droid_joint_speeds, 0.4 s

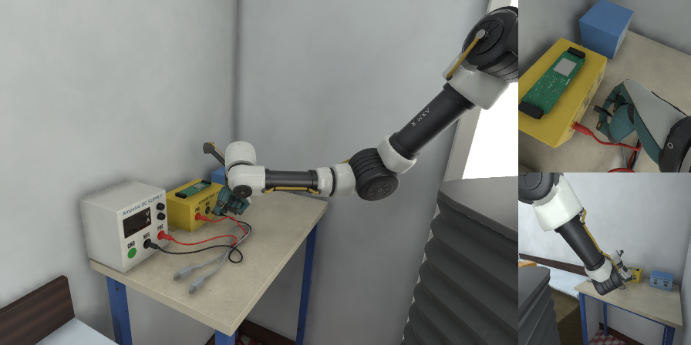R joints 15 29 77 -2 -88 132, 446 -541 31, 47 -5 -88, -59 -76 -27, 1, tips 18 34 107, 19 55 108, 6 45 63, -10 42 56, -22 42 51. Torso joints 378. Camera 545 250 442, -24 -91 -33, -97 24 4

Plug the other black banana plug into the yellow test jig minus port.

[0.05, 0.00, -0.08, 0.00, 0.03, -0.02, 1.00, 0.000, 0.000, 0.000, 0.000, 0.000, 0.000, 0.000, 0.000, 0.000, 0.000, 0.000, 0.000, 0.000, 0.000, 0.000, 0.000]
